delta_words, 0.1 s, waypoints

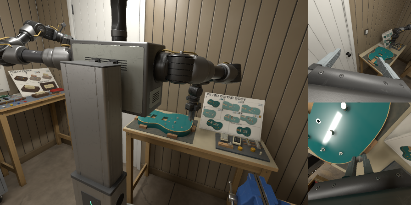R 298 450 979, 0 100 0, 86 0 50, 19. L -518 -13 1138, 84 29 46, 40 25 -88, 110. Base. Camera 1422, 2 33 94, 100 -6 0

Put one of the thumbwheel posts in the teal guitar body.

R left 70 away 70 ccw 31 close 10 L right 0 B500500501
